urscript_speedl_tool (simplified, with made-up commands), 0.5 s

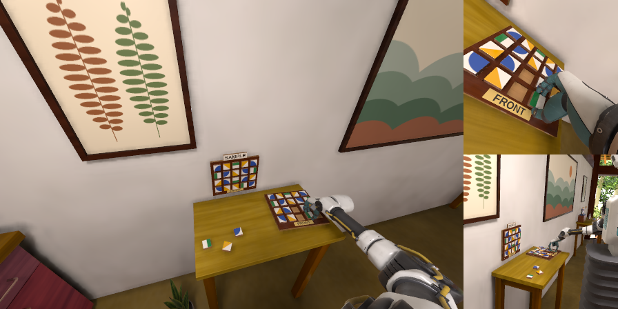R 415 698 544, 0 100 1, -14 -1 99, 34, tips 15 22 125, 24 71 126, 6 71 125, -10 42 56, -22 42 51. Base. Camera 730, 0 51 86, 100 0 0

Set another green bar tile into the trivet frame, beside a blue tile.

speedl(in_tool([0.000, -0.001, -0.001, 0.00, 0.00, 0.00]), a=5)
rq_move(146)
set_thumb([0.000, -0.011, 0.001])
set_index([0.000, 0.009, 0.000])
set_middle([0.000, 0.011, 0.001])
set_ring([0.000, 0.000, 0.000])
set_little([0.000, -0.003, 0.000])
set_base([0.000, 0.000, 0.000])
